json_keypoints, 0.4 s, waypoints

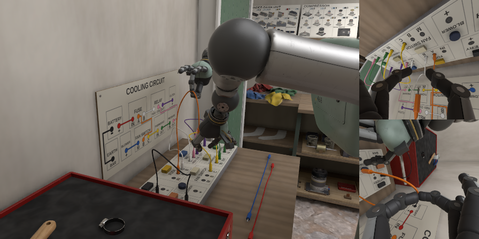R 507 -184 353, 29 86 -42, 14 39 91, 0, tips 0 -9 129, 23 77 145, 0 5 132, -23 78 145. L 454 -139 170, 21 -51 -83, 85 51 -10, 24, tips 0 21 145, 23 -102 129, 0 -21 146, -23 -102 129. Base. Camera 463 770 544, 8 -95 -29, -100 -9 1
{"right": {"points": [471.8, -287.7, 402.7, 505.3, -188.3, 343.7, 508.1, -180.4, 361.8], "thumb": [0.0, -9.3, 129.3], "index": [23.0, 77.3, 145.2], "middle": [0.0, 4.6, 132.5], "ring": [-23.0, 77.9, 144.8]}, "left": {"points": [428.1, -77.5, 270.2, 472.4, -127.3, 168.0, 434.9, -149.9, 172.2], "thumb": [0.0, 21.0, 144.6], "index": [23.0, -102.4, 129.0], "middle": [0.0, -20.6, 146.3], "ring": [-23.0, -102.5, 128.9]}, "base": [0.0, 0.0, 0.000]}

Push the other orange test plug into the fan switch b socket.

{"right": {"points": [471.9, -288.3, 402.7, 505.3, -188.8, 343.6, 508.1, -180.9, 361.9], "thumb": [0.0, -1.5, 123.8], "index": [23.0, 78.1, 145.0], "middle": [0.0, -10.8, 121.7], "ring": [-23.0, 78.0, 144.8]}, "left": {"points": [453.3, -93.3, 316.4, 492.2, -147.5, 214.2, 452.2, -166.0, 218.4], "thumb": [0.0, 21.2, 144.3], "index": [23.0, -102.1, 129.2], "middle": [0.0, -21.3, 146.0], "ring": [-23.0, -102.5, 128.8]}, "base": [0.0, 0.1, 0.000]}
